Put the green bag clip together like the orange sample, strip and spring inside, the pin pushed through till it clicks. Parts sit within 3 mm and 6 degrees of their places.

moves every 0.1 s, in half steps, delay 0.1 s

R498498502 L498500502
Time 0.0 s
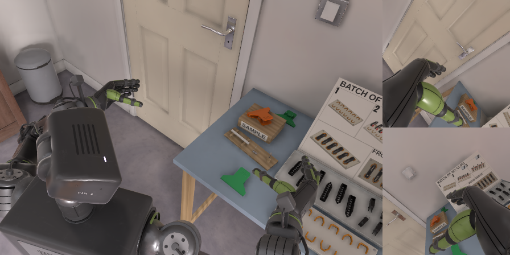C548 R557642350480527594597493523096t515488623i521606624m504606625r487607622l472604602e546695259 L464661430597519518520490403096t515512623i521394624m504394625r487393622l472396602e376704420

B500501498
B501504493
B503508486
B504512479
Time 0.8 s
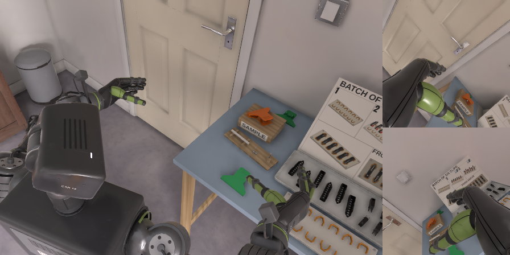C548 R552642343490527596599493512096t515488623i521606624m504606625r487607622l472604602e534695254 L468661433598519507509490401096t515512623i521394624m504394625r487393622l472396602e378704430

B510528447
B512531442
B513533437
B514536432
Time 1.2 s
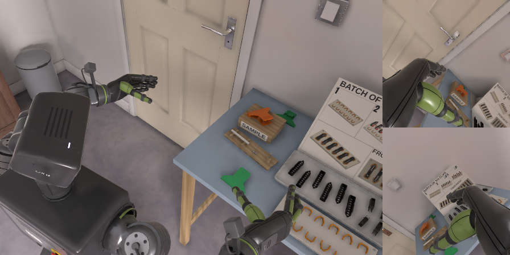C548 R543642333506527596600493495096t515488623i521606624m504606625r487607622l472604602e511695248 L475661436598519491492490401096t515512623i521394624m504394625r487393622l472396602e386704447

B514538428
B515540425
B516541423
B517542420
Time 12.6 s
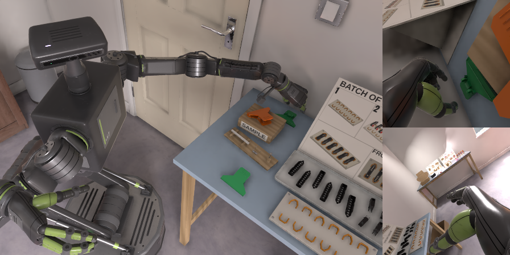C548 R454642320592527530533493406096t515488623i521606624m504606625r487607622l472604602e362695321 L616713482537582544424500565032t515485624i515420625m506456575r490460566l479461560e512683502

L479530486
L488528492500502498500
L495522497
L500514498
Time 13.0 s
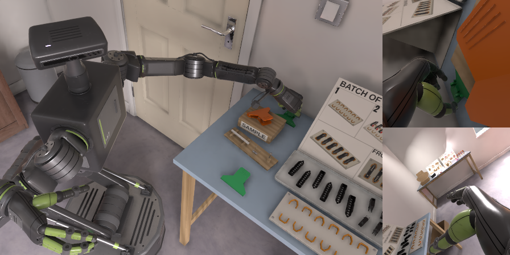C548 R454642320592527530533493406096t515488623i521606624m504606625r487607622l472604602e362695321 L612719478539582542427500568032t515485624i515420625m506456575r490460566l479461560e510688506

L500508500
hold
hold
hold
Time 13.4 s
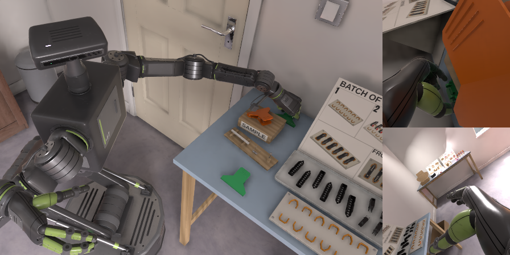C548 R454642320592527530533493406096t515488623i521606624m504606625r487607622l472604602e362695321 L612721478540582542427500568032t515485624i515420625m506456575r490460566l479461560e510689506

hold
L500476502
L500452502
L500436500
L500436500e507464496
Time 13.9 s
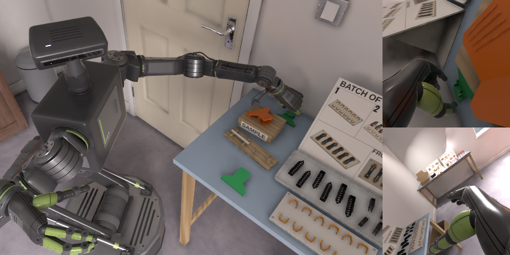C548 R454642320592527530533493406096t515488623i521606624m504606625r487607622l472604602e362695321 L612715478540582542427500568032t515485624i515420625m506456575r490460566l479461560e510687506

L500446500e505468497
L500460502e504476497
L500480502
hold
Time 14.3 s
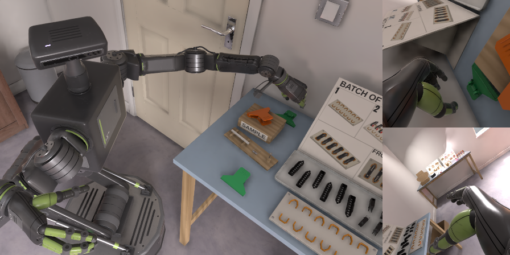C548 R454642320592527530533493406096t515488623i521606624m504606625r487607622l472604602e362695321 L612704478540582542427500568032t515485624i515420625m506456575r490460566l479461560e511680506

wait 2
L500498500
R500488502e500490498 L500488500e500490500
R500472502e500474498 L500474502e500474500
R500458502e502460498 L500458502e500462500
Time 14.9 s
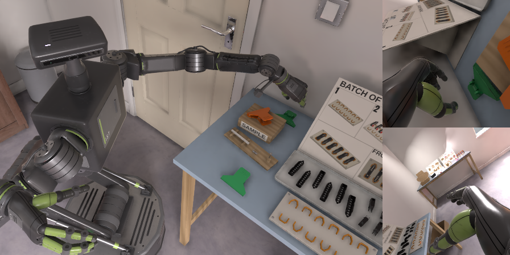C548 R454641320592527530532493406096t515488623i521606624m504606625r487607622l472604602e362694321 L612703478540582542427500568032t515485624i515420625m506456575r490460566l479461560e511679506

R500450502e503452495 L500450502e502454498
R500448502e501450496 L500450500e502454498
R500454502e500456498 L500456500e500458500
R500460500e500462500 L500462502e500462500
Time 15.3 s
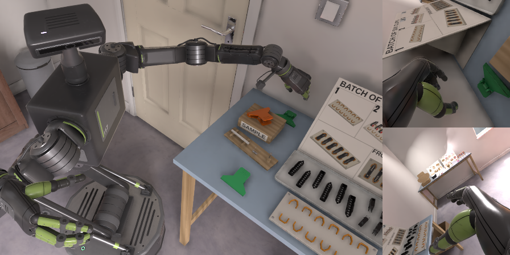C548 R454631320592527530532493406096t515488623i521606624m504606625r487607622l472604602e362684320 L612692478540582542427500568032t515485624i515420625m506456575r490460566l479461560e512670505

R500468500e499470504 L498468502e500466502
R500480502e498482509 L498482502e498476502
hold
L500500502
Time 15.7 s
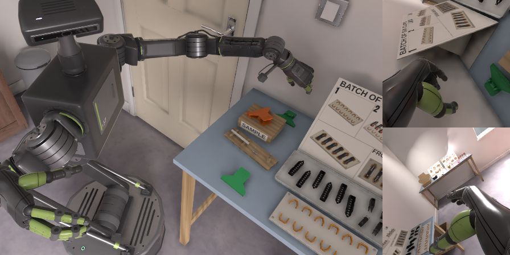C548 R454624320592527530533493406096t515488623i521606624m504606625r487607622l472604602e362678321 L612686478540582542427500568032t515485624i515420625m506456575r490460566l479461560e511662506

hold
hold
L503494504
L506500509
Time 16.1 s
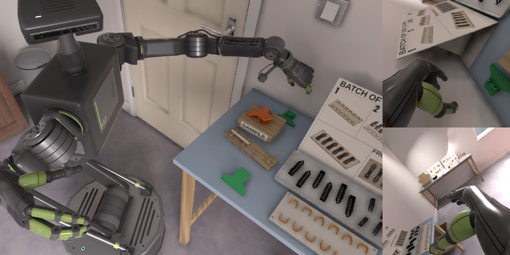C548 R454624320592527530533493406096t515488623i521606624m504606625r487607622l472604602e362678321 L612686478540582542427500568032t515485624i515420625m506456575r490460566l479461560e511662506

L506536509498502502500
L505578507
L505592505500500500500
L503586505
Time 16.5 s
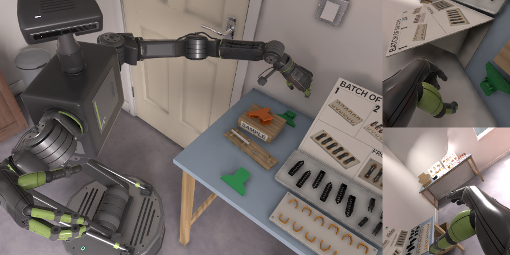C548 R454624320592527530533493406096t515488623i521606624m504606625r487607622l472604602e362678321 L613694479539582541427500569032t515485624i515420625m506456575r490460566l479461560e511666505

L501568504
L500546502
L498522502
hold
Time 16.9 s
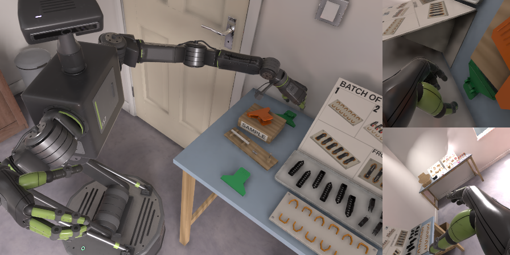C548 R454624320592527530533493406096t515488623i521606624m504606625r487607622l472604602e362678321 L614710480539582542427500569032t515485624i515420625m506456575r490460566l479461560e510673505

hold
hold
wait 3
L500496502
hold
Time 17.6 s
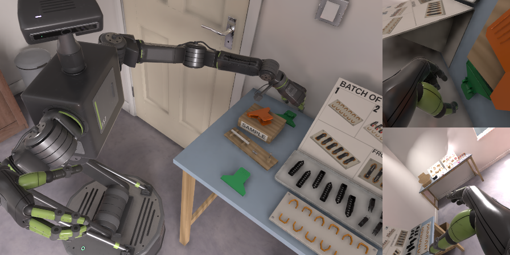C548 R454624320592527530533493406096t515488623i521606624m504606625r487607622l472604602e362678321 L614711480539582542427500569032t515485624i515420625m506456575r490460566l479461560e510674505

hold
hold
L495522495
L489542488
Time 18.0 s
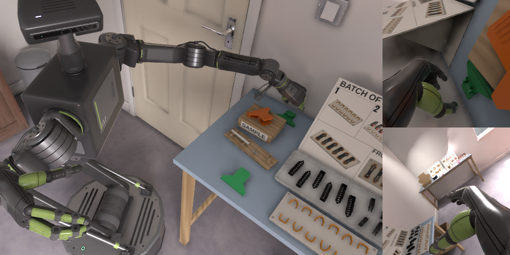C548 R454624320592527530533493406096t515488623i521606624m504606625r487607622l472604602e362678321 L614711480539582541427500569032t515485624i515420625m506456575r490460566l479461560e510673505

L490544490
L495534495
L496526499500498500500
L498516500
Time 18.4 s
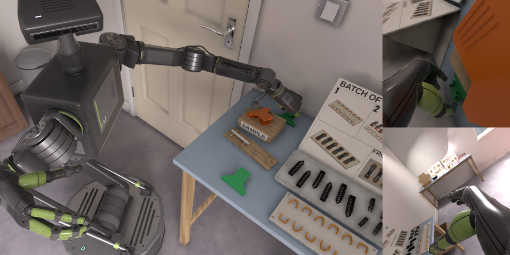C548 R454624320592527530533493406096t515488623i521606624m504606625r487607622l472604602e362678321 L612720478539582542427500569032t515485624i515420625m506456575r490460566l479461560e509678505

L500506500
hold
hold
Lt500494500i500506500
Lt500488500i500512500
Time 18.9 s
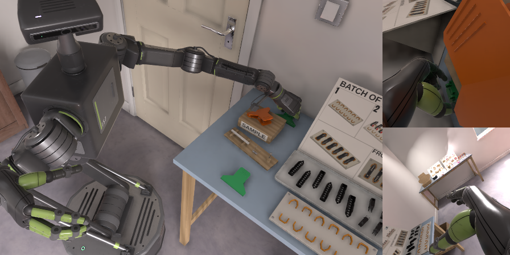C548 R454624320592527530533493406096t515488623i521606624m504606625r487607622l472604602e362678321 L612721478539582542427500568032t515485624i515420625m506456575r490460566l479461560e508679504

Li500512500
hold
Lt501496499i501504499m500500499r500500499l500500499
Lt501491497i501510497m500500497r500500497l500500497
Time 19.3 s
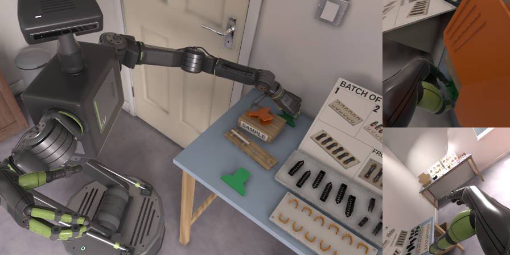C548 R454624320592527530533493406096t515488623i521606624m504606625r487607622l472604602e362678321 L612721478539582542427500568017t515476625i515430626m506457575r490460566l479461560e508679504

Lt501484495i502516495l501500497
Li502515496m500500497r500500497
Lt501484496i502515496m500500497r500500497l501499498
Li502516496m500500497l501500498
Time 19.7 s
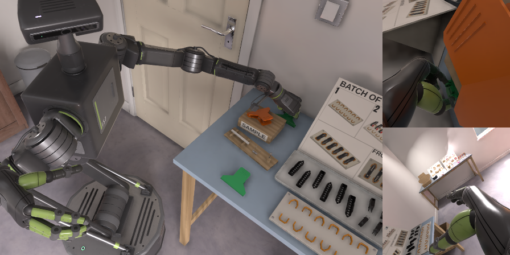C548 R454624320592527530533493406096t515488623i521606624m504606625r487607622l472604602e362678321 L612721478539582542427500568015t515474624i515432625m506456571r490460563l479461557e508679504

Lm500500497r500500497l500500498
Lm500500497r500500497l500500498
hold
Lm500500497r499499497l500499498
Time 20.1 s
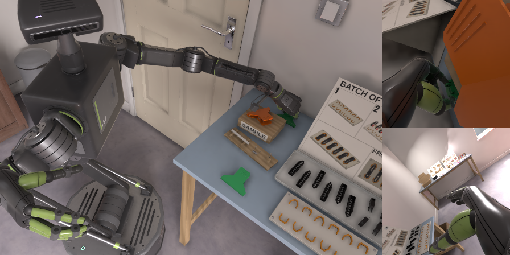C548 R454624320592527530533493406096t515488623i521606624m504606625r487607622l472604602e362678321 L612721478539582542427500568015t515474624i515432625m506456567r491460560l479460554e508679504

L500486502
L500472502m500500497l500499498
L500454502
L498442500m500499498r500499499l500499499e504470511
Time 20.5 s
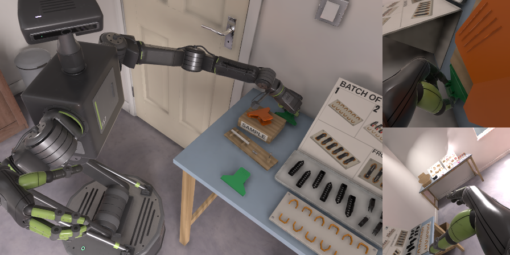C548 R454624320592527530533493406096t515488623i521606624m504606625r487607622l472604602e362678321 L612717478539582542427500568015t515474624i515432625m506456564r490459557l478459552e509678505

L498424502
L500412502
L500416500r500499499
L500434500
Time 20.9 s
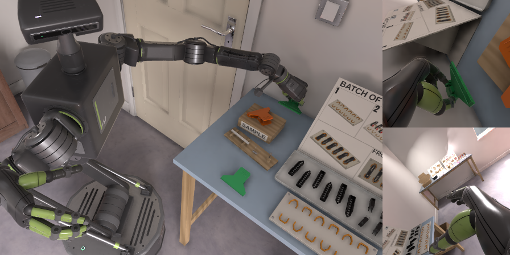C548 R454624320592527530533493406096t515488623i521606624m504606625r487607622l472604602e362678321 L612700478539582542427500568016t515474624i515432625m506455563r490458557l478458551e510670507

L500462500
hold
L500498502
hold
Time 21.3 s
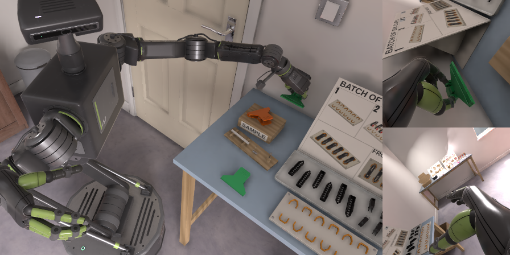C548 R454624320592527530533493406096t515488623i521606624m504606625r487607622l472604602e362678321 L612694478539582542427500568016t515474624i515432625m506455563r490457556l478458551e511666506

R498500502 L500500502
R498508502e498510500 L500508502e500508502
R500524502e500524500 L498524500e500524502
R500538500e500540502 L498540502e498538502
R498546500e497548507 L500548502e498544500
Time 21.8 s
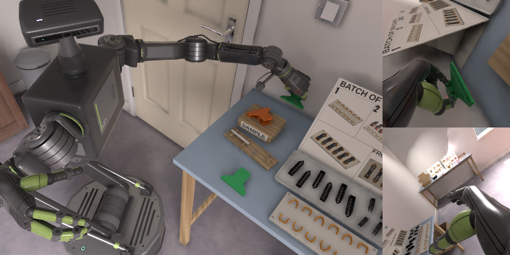C548 R454627320592527530533493406096t515488623i521606624m504606625r487607622l472604602e361680322 L612697478539582542427500568016t515474624i515432625m506455563r490457556l478458551e511669506

R498546502e497548507 L500548502e500546500
R500540502e500540500 L500540500e500540500
R500538502e500538498 L500536500e500538500
R500532502e503534493 L500532502e500538500
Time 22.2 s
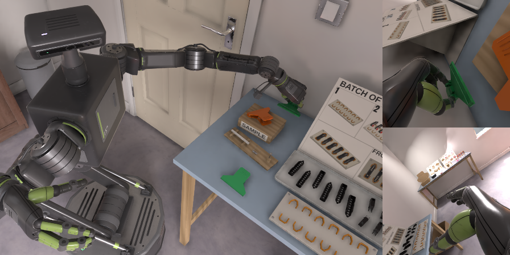C548 R454637320592527530533493406096t515488623i521606624m504606625r487607622l472604602e361691323 L612707478539582542427500568016t515474624i515432625m506455563r490457556l478458551e511678506

R500518502e504520491 L500520502e500528500
L500504500
hold
hold
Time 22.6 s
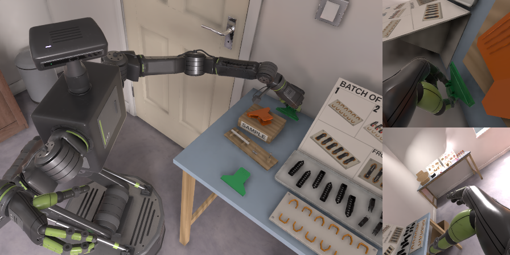C548 R454642320592527530533493406096t515488623i521606624m504606625r487607622l472604602e362696321 L612712478539582542427500568016t515474624i515432625m506455563r490457556l478458551e511684506

hold
hold
L482482489500504500500
L460460475500508500500
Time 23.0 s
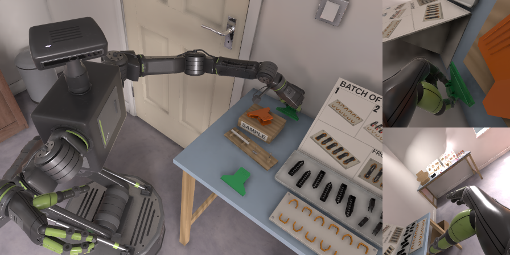C548 R454642320592527530533493406096t515488623i521606624m504606625r487607622l472604602e361696321 L612712478539582542427500568016t515474624i515432625m506455563r490457556l478458551e511684506

L444444466500512500500
L433440460500514500500
L426444456500514500500
L423452450500514500500
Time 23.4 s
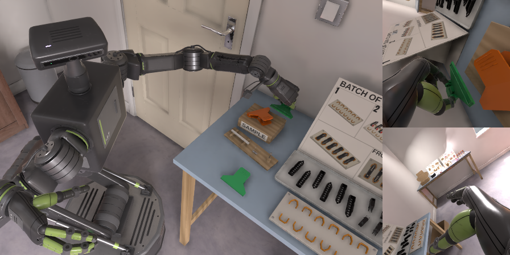C548 R454642320592527530533493406096t515488623i521606624m504606625r487607622l472604602e361696321 L601701470543582539433500574016t515474624i515432625m506455563r490457556l478458551e509682513

L420466449500516502500
L416478445498516502500
L414490446498516502500e493500514
L414500446500518502500e494500511
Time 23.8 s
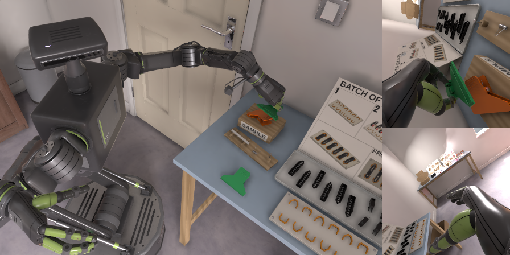C548 R454642320592527530533493406096t515488623i521606624m504606625r487607622l472604602e361696321 L583693458547582533442500581016t515474624i515432625m506455563r490457556l478458551e507682517

L414512446500518502500e497506505
L416526447500516502500e496518503
L420536449500516500500e498520498
L425546450500516500500
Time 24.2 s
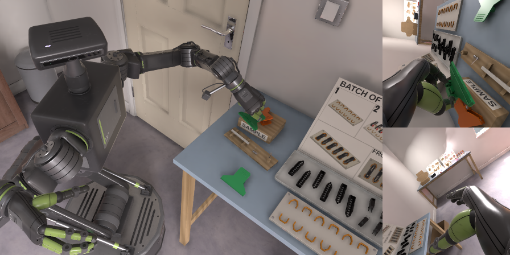C548 R454642320592527530533493406096t515488623i521606624m504606625r487607622l472604602e361696321 L564696446551582527453500588016t515474624i515432625m506455563r490457556l478458551e506683519

L427556453498514502500
L432560456498512502500
L442562463500512500500t500485496
L453560469500510500500
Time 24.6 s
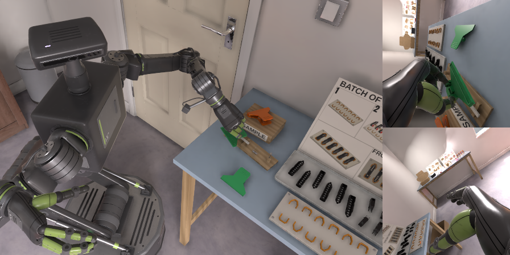C548 R454642320592527530533493406096t515488623i521606624m504606625r487607622l472604602e361696321 L548708435554582521463500593016t515474624i515432625m506455563r490457556l478458551e505690518

L469550480498506502500
L484540489500504502500
L493528495
L498520498
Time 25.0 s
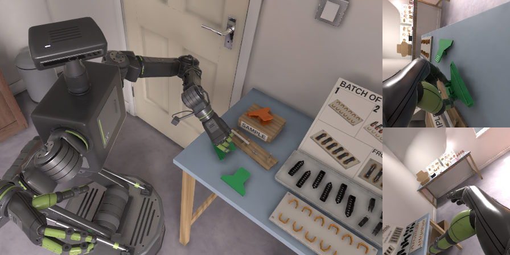C548 R454642320592527530533493406096t515488623i521606624m504606625r487607622l472604602e361696321 L540719430554582519468500595016t514474624i515432625m506455563r490457556l478458551e504697516

L500512502
hold
hold
hold
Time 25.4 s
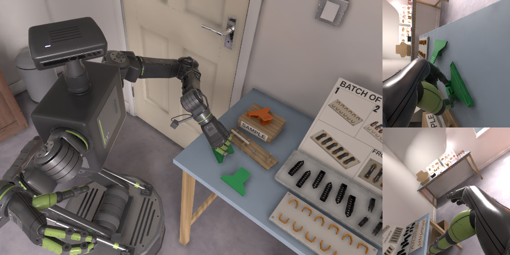C548 R454642320592527530533493406096t515488623i521606624m504606625r487607622l472604602e361696321 L539722429554582518469499595016t514474624i515432625m506455563r490457556l478458551e503698516

hold
hold
L504500501
hold
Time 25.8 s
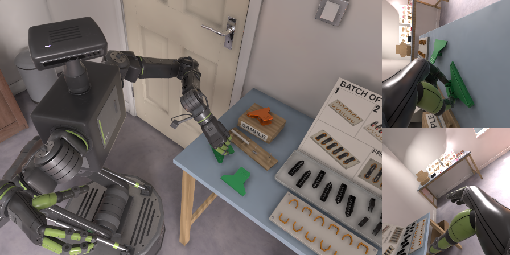C548 R454642320592527530533493406096t515488623i521606624m504606625r487607622l472604602e361696321 L539722429554582518469499595016t514474624i515432625m506455563r490457556l478458551e503698516

hold
hold
Lt501493499i501508498
Lt501500500i500501500
Lt500502500i500498500
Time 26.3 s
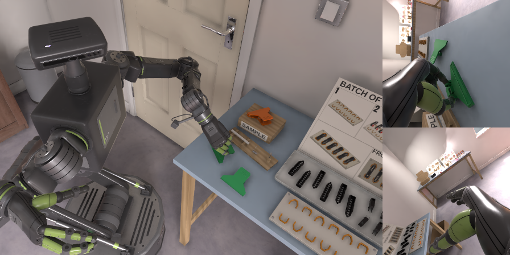C548 R454642320592527530533493406096t515488623i521606624m504606625r487607622l472604602e361696321 L540722429554582519469499595016t514474624i515432625m506455563r490457556l478458551e503698516

Lt500502500i500497500
hold
Lt500501500
Lt500501500i500499500m500501502r500501502l500501501
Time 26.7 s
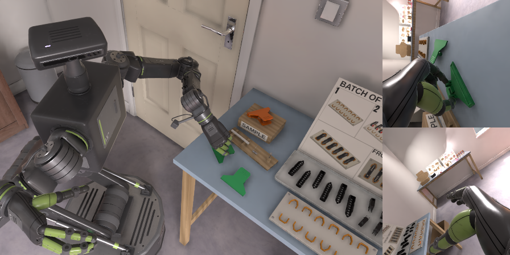C548 R454642320592527530533493406096t515488623i521606624m504606625r487607622l472604602e361696321 L540722429554582518469499595020t514477624i515429625m506455563r490457556l478458551e503698516

Lt500502500i500499500m500501506r500501504l501502503
Li500499500m500502507l500501503
Lm500501507r500501506l501501505
Li500499500m500500506
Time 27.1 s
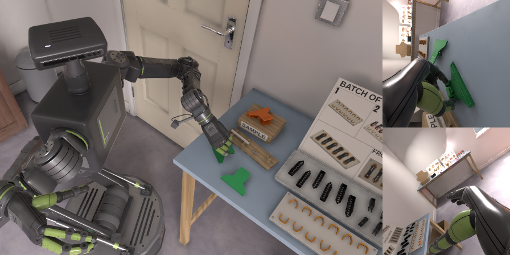C548 R454642320592527530533493406096t515488623i521606624m504606625r487607622l472604602e361696321 L540722429554582518469499595021t514478624i515428625m506457569r490459560l478460554e503698516

L503488504t501512500i500488500r500501505l500500503
L503470504498500502500t501524500i500476500r500500502l500500502
L510456508497496507500t501527501i500473500r500500502l500500502
L519456515495492515500t500520500
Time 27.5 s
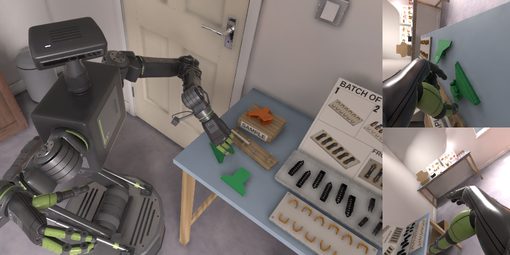C548 R454642320592527530533493406096t515488623i521606624m504606625r487607622l472604602e361696321 L540718430553583518468500595045t515494625i515411626m506457574r490460565l478460558e504697516

L524464520492490522500t500512499i501490499
L527480521490490522500i500497499l500501501
L529492523490490522500
L529496523488488523500
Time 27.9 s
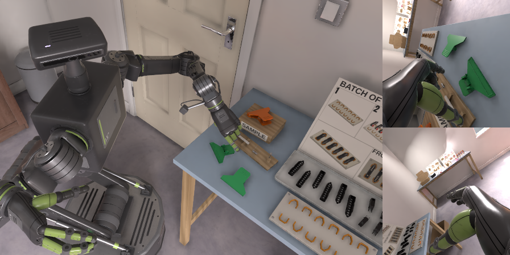C548 R454642320592527530533493406096t515488623i521606624m504606625r487607622l472604602e361696321 L544712433539591516461500592069t515510624i515396624m506457574r490460566l478461560e505692517

L527496523488488523500e496492511
L527498523488488523500
L529498523488488523500
L527500523488488523500
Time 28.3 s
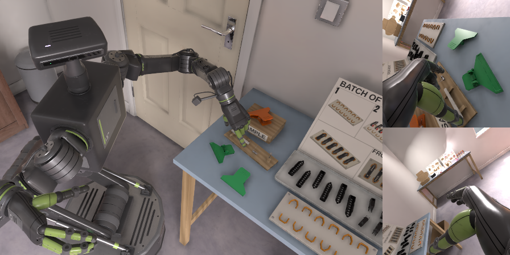C548 R454642320592527530533493406096t515488623i521606624m504606625r487607622l472604602e361696321 L550711438521597511453500588069t515511623i515396624m506457574r490460566l478461560e504691519

L527498523488488521500
L527498525488490521500
L527498525486490521500
L527500523486488521500
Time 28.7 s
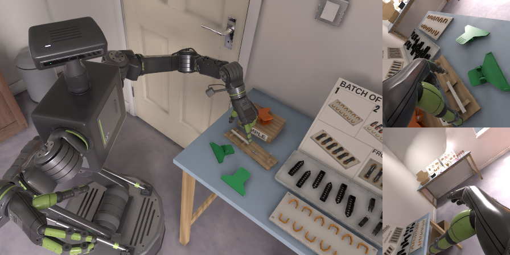C548 R454642320592527530533493406096t515488623i521606624m504606625r487607622l472604602e361696322 L555711443504600502445500584069t515511623i515396624m506457574r490460566l478461560e504691520

L527500523486488521500
L527500523485488519500
L525500524484488520500
L525498524484490520500
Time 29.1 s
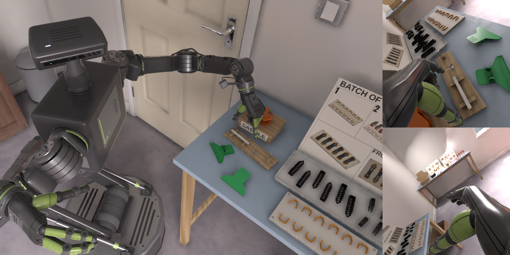C548 R454642320592527530533493406096t515488623i521606624m504606625r487607622l472604602e361696322 L560711447488599490438500578069t515511623i515396624m506457574r490460566l478461560e503692520

L520498516488492513500
L510500508495496505500
hold
hold
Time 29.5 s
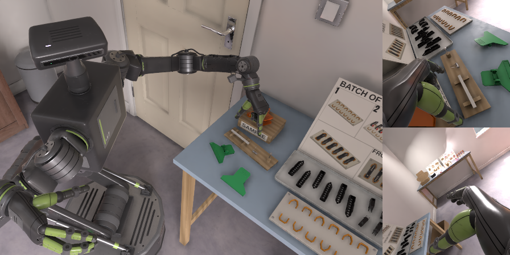C548 R454642320592527530533493406096t515488623i521606624m504606625r487607622l472604602e361696321 L563711450481597482434501575069t515511623i515396624m506457574r490460566l478461560e503693519

hold
hold
hold
L500500500
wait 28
L485508489
L473518477500498502500
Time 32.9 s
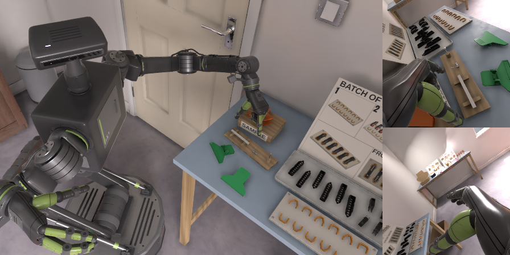C548 R454642320592527530533493406096t515488623i521606624m504606625r487607622l472604602e361696321 L563711450481597483434501575069t515511623i515396624m506457574r490460566l478461560e503693519

L475526476
L480528482
L487528488
L495522493
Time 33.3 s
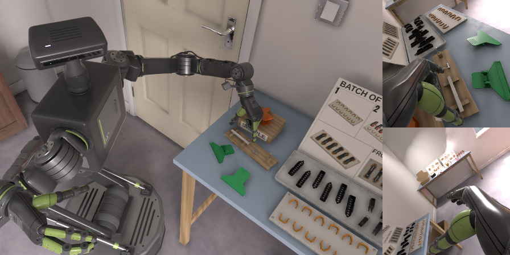C548 R454642320592527530533493406096t515488623i521606624m504606625r487607622l472604602e361696321 L557716445480597483434500575069t515511623i515396624m506457574r490460566l478461560e502696520

L497516496
L500512500
L500506502
hold
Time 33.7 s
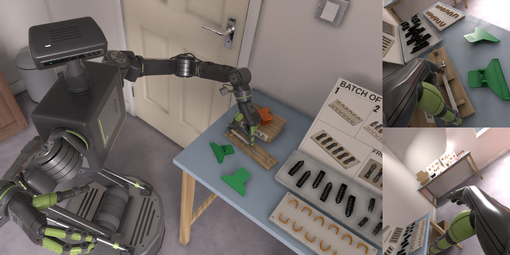C548 R454642320592527530533493406096t515488623i521606624m504606625r487607622l472604602e361696321 L556720444480597483434500575069t515511623i515396624m506457574r490460566l478461560e501698520

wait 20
Lt500496501i500504501
Lt500485501i500515501
Lt500490502i500510502
Lt500498500i500501500m500500499r500500499l501500499
